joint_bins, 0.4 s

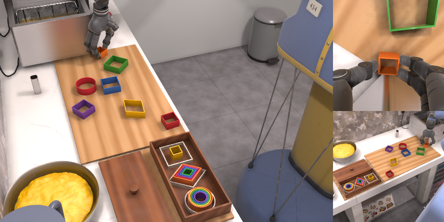R joints 110 68 -123 97 -74 -3 91, 721 -634 47, 8 -12 -99, 88 47 2, 38, tips 0 -30 177, 15 30 178, -15 30 178. Torso joints 642. Base. Camera 1139 753 958, -35 -66 -67, -88 47 0

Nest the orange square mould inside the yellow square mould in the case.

143 128 129 138 118 134 109 38 128 128 128 128 128 128 128 128 128 127 128 128 128
